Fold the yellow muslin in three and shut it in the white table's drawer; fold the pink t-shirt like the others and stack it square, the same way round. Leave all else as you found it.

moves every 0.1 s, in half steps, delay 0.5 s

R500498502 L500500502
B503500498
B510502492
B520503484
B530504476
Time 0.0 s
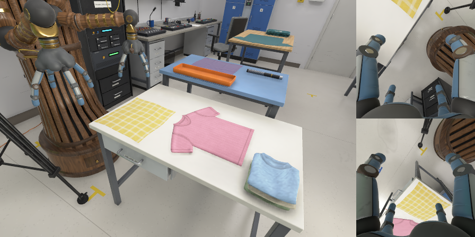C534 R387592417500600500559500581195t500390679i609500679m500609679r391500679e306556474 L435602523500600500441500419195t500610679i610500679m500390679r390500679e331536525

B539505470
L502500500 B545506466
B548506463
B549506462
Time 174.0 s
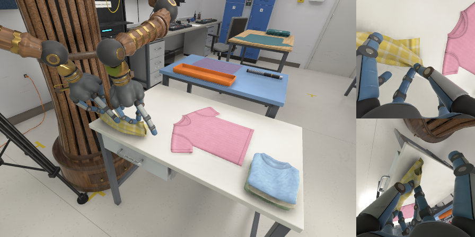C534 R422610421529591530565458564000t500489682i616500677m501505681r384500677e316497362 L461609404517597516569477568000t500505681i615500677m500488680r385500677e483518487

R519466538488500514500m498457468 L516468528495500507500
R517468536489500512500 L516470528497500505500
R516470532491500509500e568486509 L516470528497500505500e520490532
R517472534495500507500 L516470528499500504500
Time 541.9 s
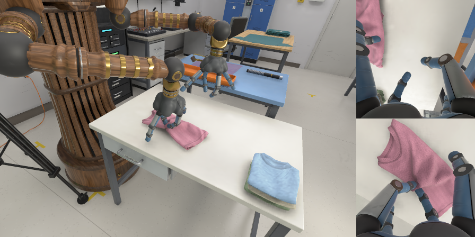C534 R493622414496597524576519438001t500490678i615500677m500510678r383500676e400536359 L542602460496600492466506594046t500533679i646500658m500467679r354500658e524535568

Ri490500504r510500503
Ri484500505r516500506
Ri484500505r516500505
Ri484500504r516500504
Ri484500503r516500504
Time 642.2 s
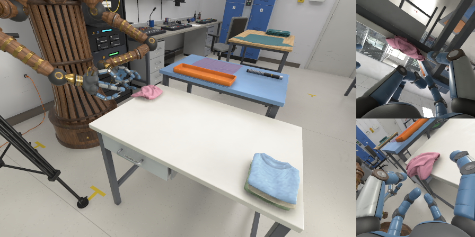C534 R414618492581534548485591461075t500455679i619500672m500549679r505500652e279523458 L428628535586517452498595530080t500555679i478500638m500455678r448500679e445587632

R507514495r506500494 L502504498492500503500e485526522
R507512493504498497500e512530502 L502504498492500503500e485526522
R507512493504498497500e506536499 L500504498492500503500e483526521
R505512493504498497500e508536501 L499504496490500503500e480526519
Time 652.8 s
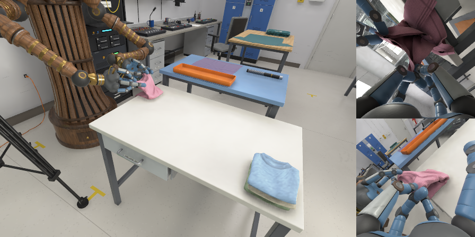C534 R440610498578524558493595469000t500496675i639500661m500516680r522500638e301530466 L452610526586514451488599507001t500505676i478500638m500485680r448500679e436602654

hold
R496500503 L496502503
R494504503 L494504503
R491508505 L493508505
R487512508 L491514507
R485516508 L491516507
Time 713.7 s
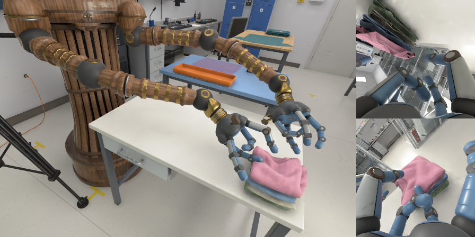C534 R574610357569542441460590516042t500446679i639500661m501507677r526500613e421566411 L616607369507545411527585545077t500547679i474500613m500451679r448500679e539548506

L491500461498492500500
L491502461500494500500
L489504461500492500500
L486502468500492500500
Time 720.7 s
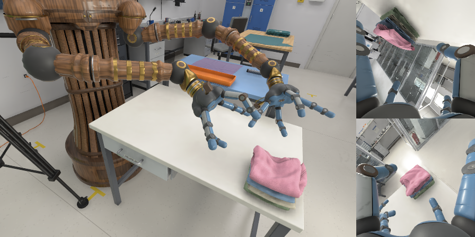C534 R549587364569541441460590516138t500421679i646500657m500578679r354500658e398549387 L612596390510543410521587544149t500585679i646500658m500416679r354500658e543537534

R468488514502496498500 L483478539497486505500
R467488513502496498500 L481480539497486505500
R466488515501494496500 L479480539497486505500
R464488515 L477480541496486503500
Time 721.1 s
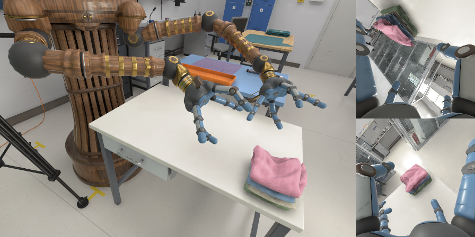C534 R542585367570541442460590516149t500416679i646500657m500584679r354500657e391547383 L610592398518541411513589544150t500585679i646500658m500415679r354500658e542530544

R465490513502496498500e472492488 L476480544496486503500
R468490514502494498500 L476480546497486505500
R466492515500494498500 L477480541497486505500
R467494513500496498500 L477482539497486505500
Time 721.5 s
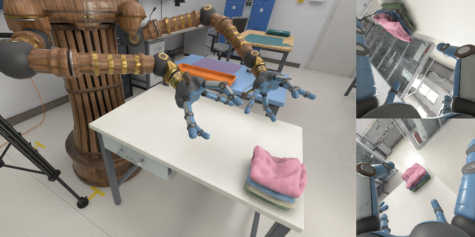C534 R535582370573540444461591515149t500416679i646500657m500584679r354500657e384546379 L607588407527540412505590543150t500585679i646500658m500415679r354500658e539524555

R471494510502498498500 L479484535497488505500
R477494509502498498500 L480486529498492502500
R483496506502498498500 L487492522498494502500
R489498506 L492494513
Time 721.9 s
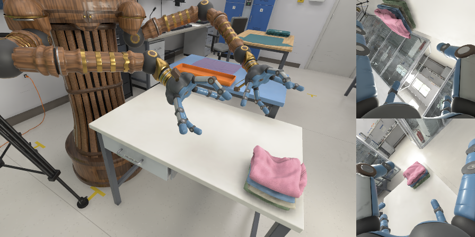C534 R528580373576539448463592515149t500416679i646500657m500584679r354500657e376544375 L603584416536538415497592540150t500585679i646500658m500415679r354500658e535518565

R494498503 L495496505
hold
hold
hold
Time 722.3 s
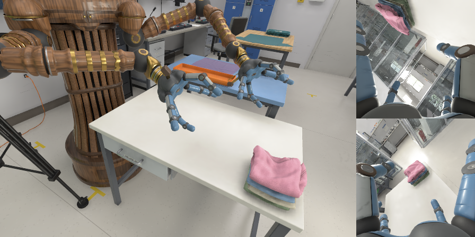C534 R522579375578538450464592514149t500416679i646500657m500584679r354500657e371545372 L598581424543538418491592538150t500585679i646500658m500415679r354500658e532514572

hold
hold
hold
hold
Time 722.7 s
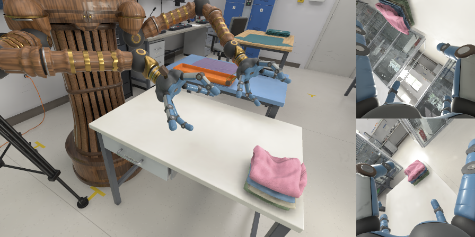C534 R521579376578538450465592515149t500416679i646500657m500584679r354500657e369545372 L598580426544538418490592537150t500585679i646500658m500415679r354500658e531514574

hold
hold
hold
hold
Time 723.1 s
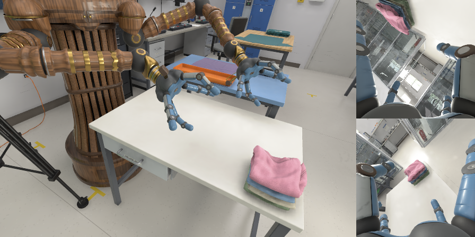C534 R521579376578538450465592515149t500416679i646500657m500584679r354500657e369545372 L598580426544538418490592537150t500585679i646500658m500415679r354500658e531514574

hold
hold
hold
hold
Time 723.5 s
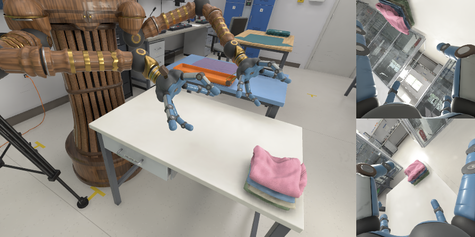C534 R521579376578538450465592515149t500416679i646500657m500584679r354500657e369545372 L598580426544538418490592537150t500585679i646500658m500415679r354500658e531514574

done
